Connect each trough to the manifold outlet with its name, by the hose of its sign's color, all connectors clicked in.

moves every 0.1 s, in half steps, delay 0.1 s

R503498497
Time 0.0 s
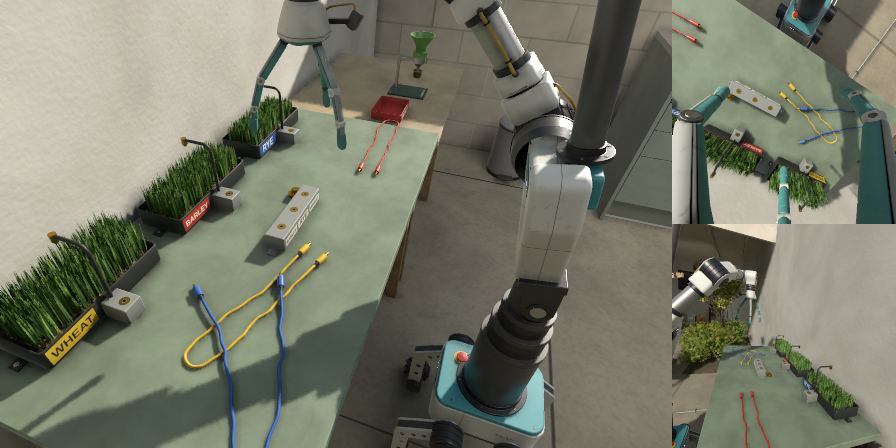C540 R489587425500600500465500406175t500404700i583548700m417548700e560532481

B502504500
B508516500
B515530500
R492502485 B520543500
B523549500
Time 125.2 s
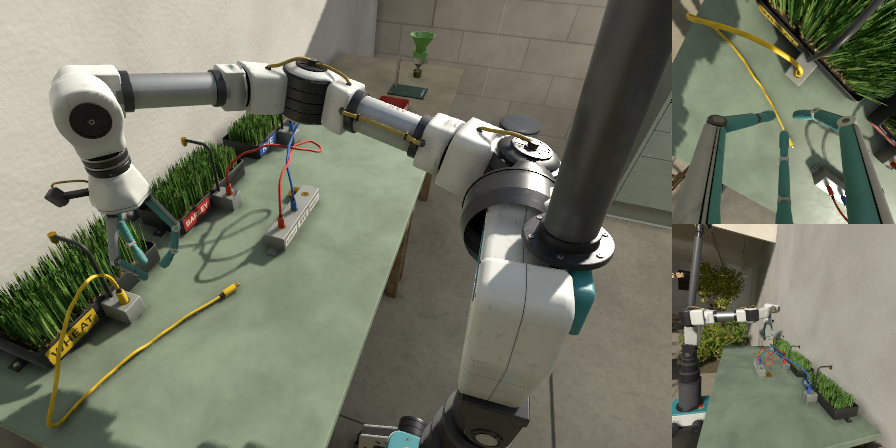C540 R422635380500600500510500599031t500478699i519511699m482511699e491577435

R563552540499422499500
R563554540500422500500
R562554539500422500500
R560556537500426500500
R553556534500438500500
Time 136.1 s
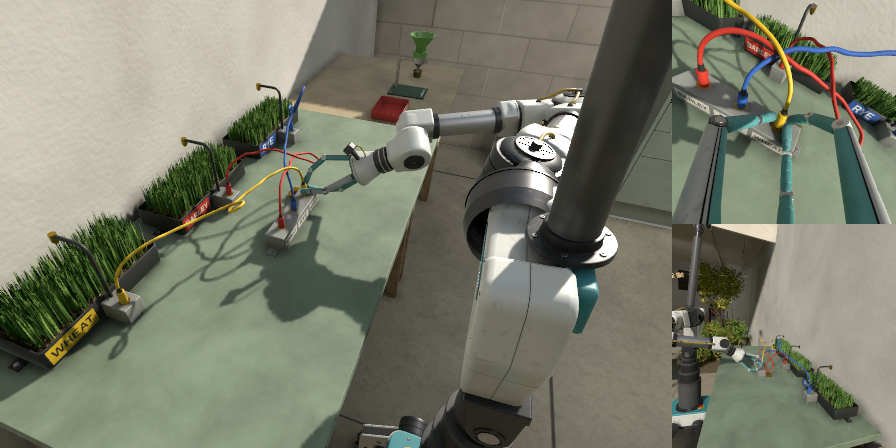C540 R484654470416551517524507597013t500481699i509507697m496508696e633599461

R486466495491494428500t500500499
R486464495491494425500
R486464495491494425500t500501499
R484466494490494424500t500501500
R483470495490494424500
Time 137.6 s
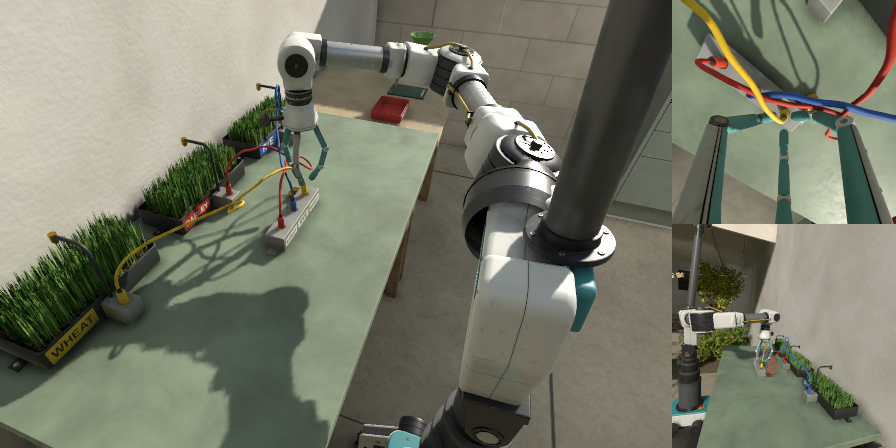C540 R482646469502600500517500598025t500481699i516509699m484510699e569583482

R501496499
R503496500
hold
hold
hold
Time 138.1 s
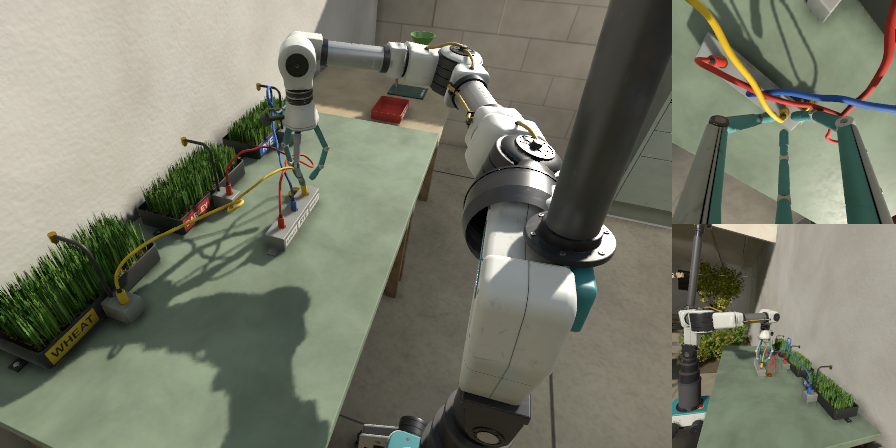C540 R483646470501600500517500598025t500481699i516509699m484510699e569583482

R498500496t500501500
R497502495t500506500i495497500m505497500
R495504493t500502500
R495504493t500506498i492495498m509495497
R497504495t500502500i500500501m501500500
R497502495t500503501i498499501m502499501
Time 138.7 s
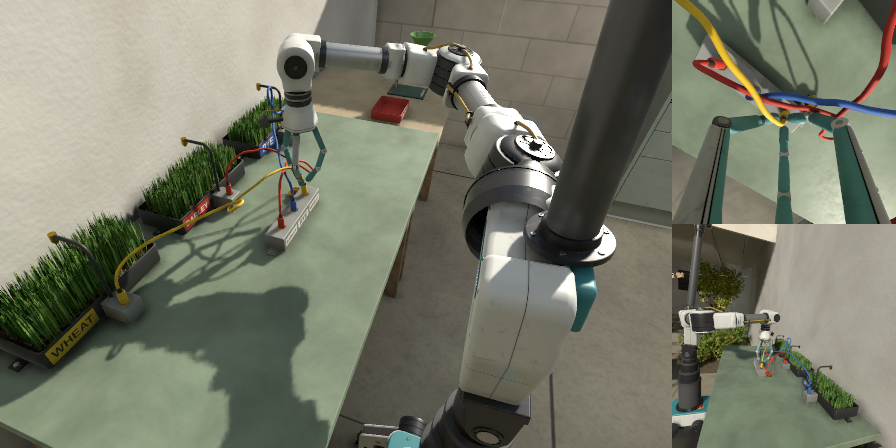C540 R482647469501600500517500598011t500487698i509506698m491505698e569583482

Rt500502501i499499501
Rt500502499i497498499m502498499
Rt500513495i484490493m515491493
Rt500501500i499499500m501499500
Rt500505498i492495497m508496497
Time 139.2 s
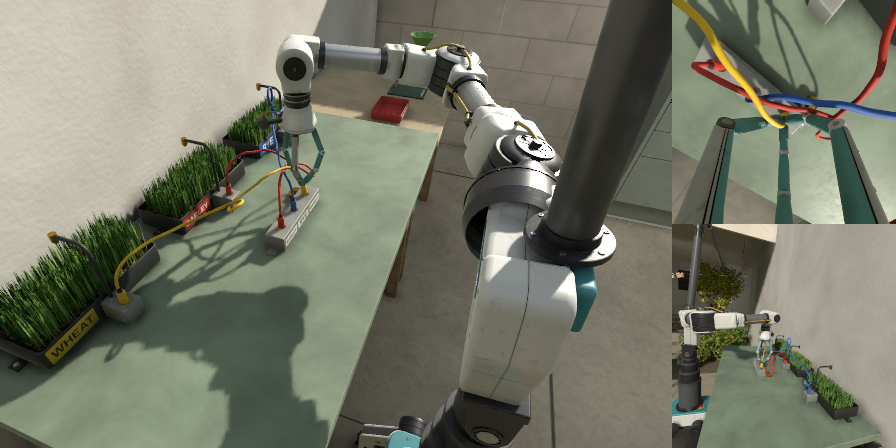C540 R481648469501600500517500598004t500492698i507504698m493504698e568583482

Rt500514495i481489491m519489492
Rt500521491i473484486m527485486
R503498497t500518493i476486488m524486488
R506498500t500517493i477486488m523487489
R509498502i478487489m522487489
R510498504t500516494
R510500504m522488490
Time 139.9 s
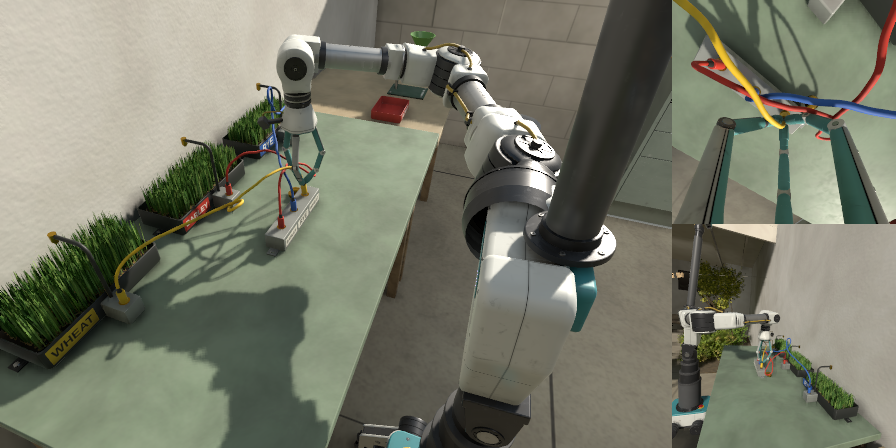C540 R482648469501600500517500598003t500492698i507504698m493504698e569583482

R507502501
R504506498m521488490
R501510499
R501514499i479488490
R503520500
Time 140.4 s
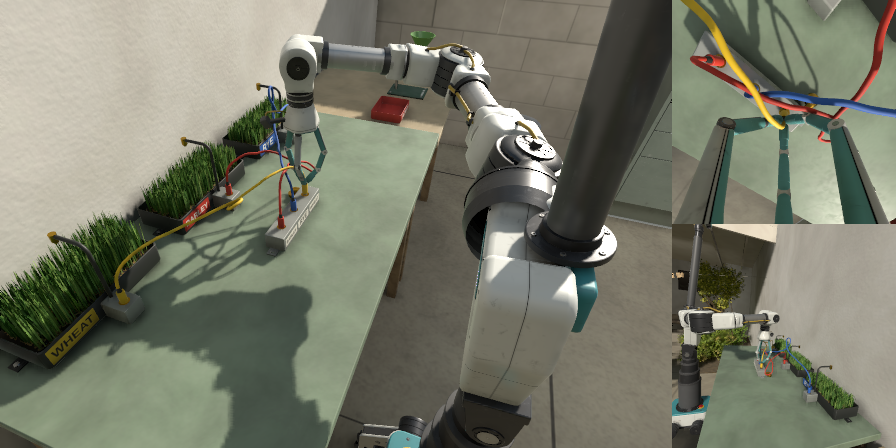C540 R483648469501600500517500598003t500492698i507504698m493504698e570584482

R503524500i478487490
R504528501m522488490
R503532503t500517493i477487489
R503530503m523487489
R504532501t500518493i476487489
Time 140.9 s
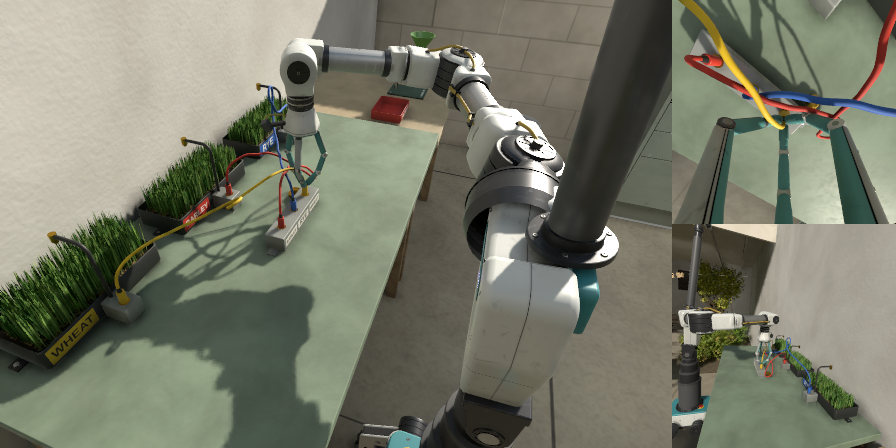C540 R483650470501600500517500598003t500491698i507504698m493503698e570584482

R504534501t500521492i473485487m527485487
R504534501t500524490i470483485m530484485
Ri469483485m530483485
hold
Ri469483485
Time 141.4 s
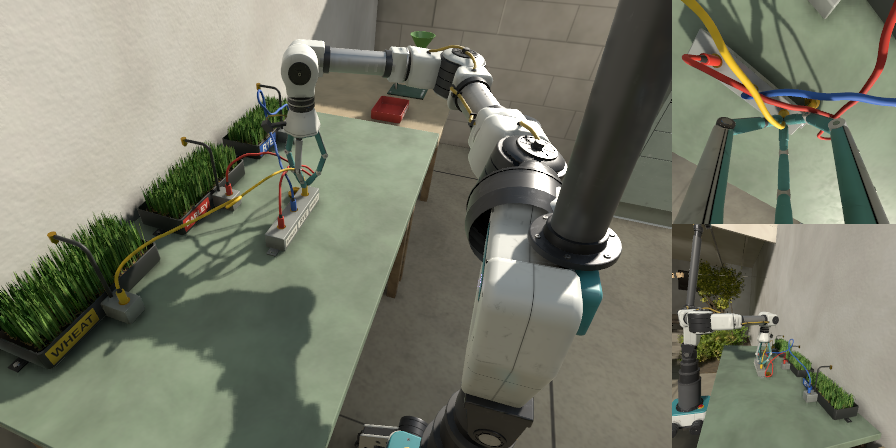C540 R483650470500600500517500598003t500491698i507503697m493503697e570585482

hold
hold
hold
R503522500t500521492i473485488m526486488
R503512500t500518493i476487490m523487490
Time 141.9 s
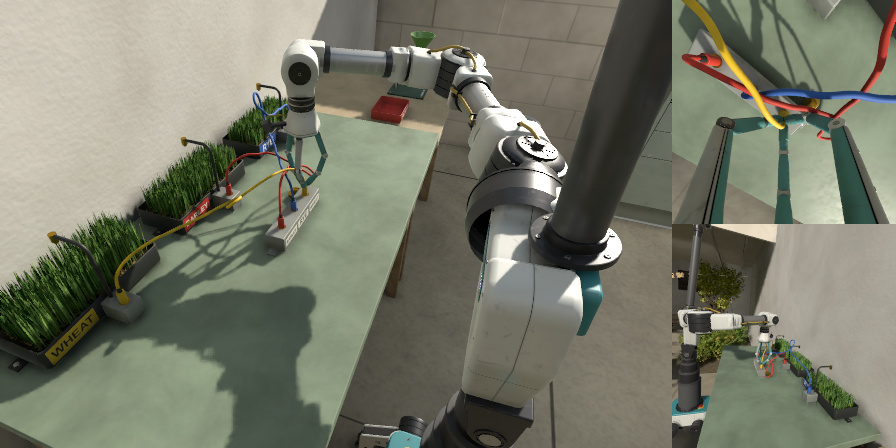C540 R483650470500600500517500598003t500491698i507503697m493503697e570585482

R501504499t500516494i479488491m521489491
R501496499t500515495i480489492m519490493
R503492497t500514495i482490493m518491493
R503490497t500514495i482491493m517491493
Rt500514495i483491493m517492493
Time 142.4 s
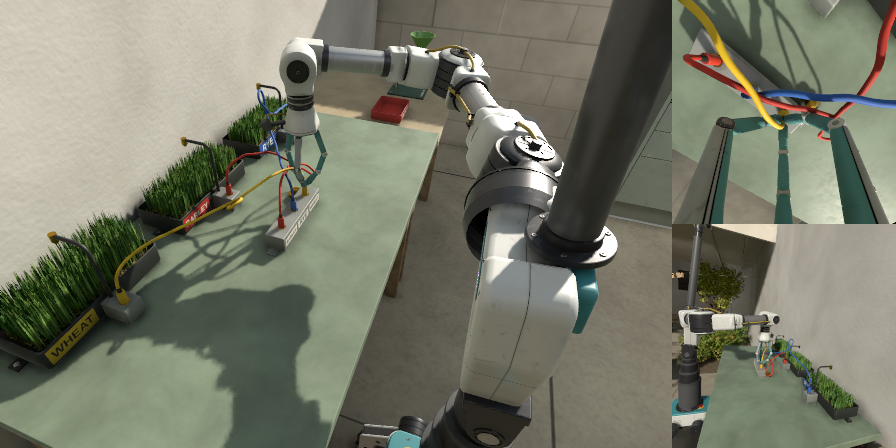C540 R483650470501600500517500598004t500490698i507503698m493503697e570585482

R501492496t500513495i483492493
R501492496m516492494
Rt500513496i484492494
Rm515492494
Ri484492493
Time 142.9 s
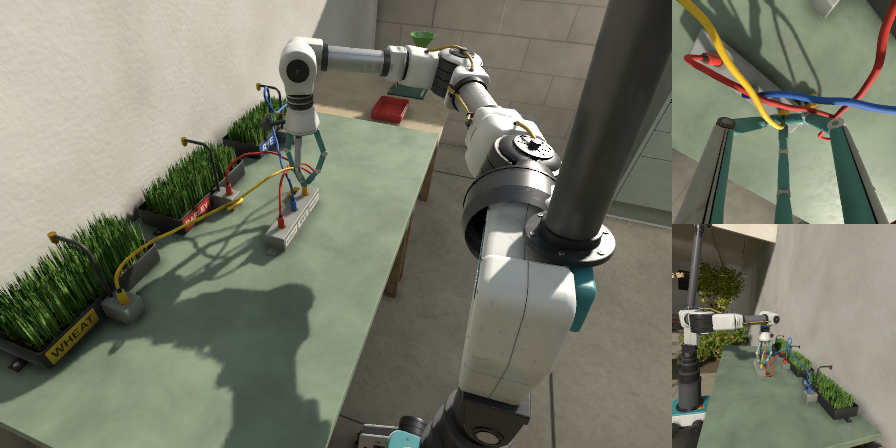C540 R483649470501600500517500598004t500491698i507503698m493503698e570584482

hold
Rm516492493
R500492497
hold
hold
R501492496t500510496i486493494m513493494
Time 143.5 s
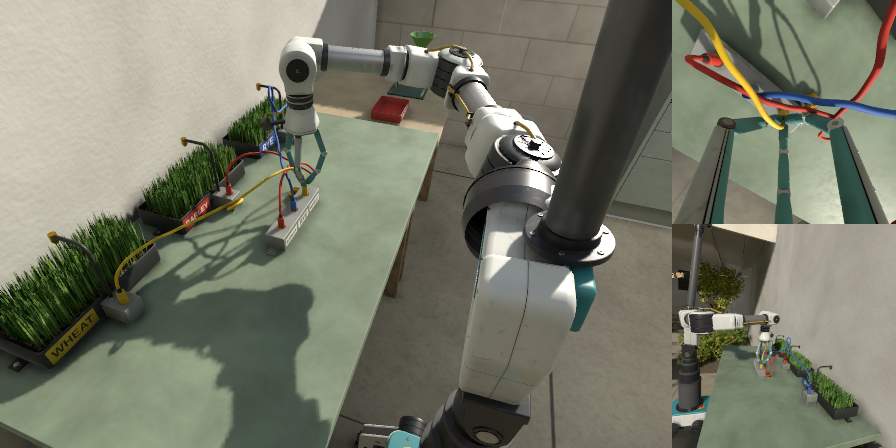C540 R483649470501600500517500598004t500491699i507503699m493503698e570584482

R503490497t500501499i496499498m503499498
R503488497t500491500i507505500m492505500
R503484497t500496501i504503501m495504501
R501472496t500492501i510506501m490506502
R500458497t500490501i511506501m490506501
R504434496t500485500i514508500m487508500
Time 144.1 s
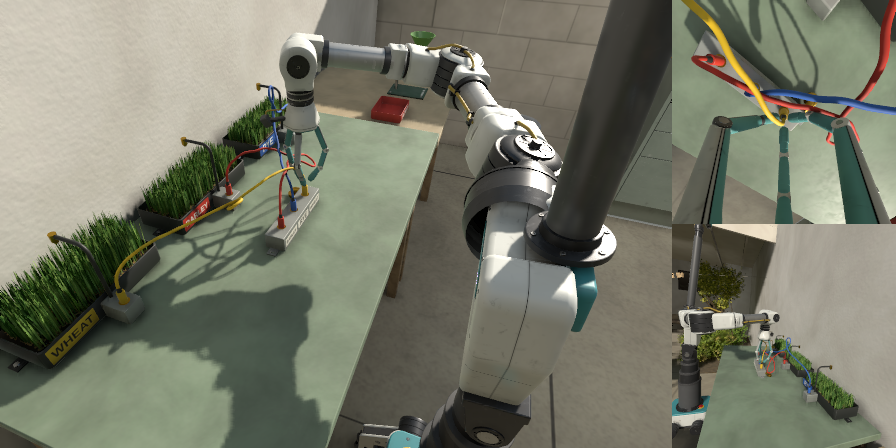C540 R483647470501600500517500598018t500484699i513507699m487508699e570584482

R511414494501500501500t500484500i514508500m486508500
R530396487509500508500t500484500i518510500m485509500
R550388477517500517500i516509500m490506500
R572394467523500525500i507504500
R583408464524500527500i499500500
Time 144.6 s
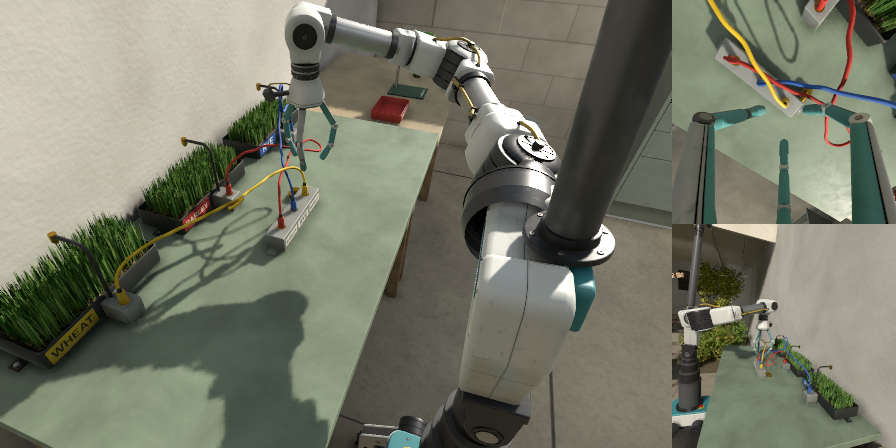C540 R486629469497600504517497598069t500460700i537521700m466520699e573580482

R581426465523500525500
R573438468518500522500
R559450472515500519500i499499500
R550460477512500513500
R532474485
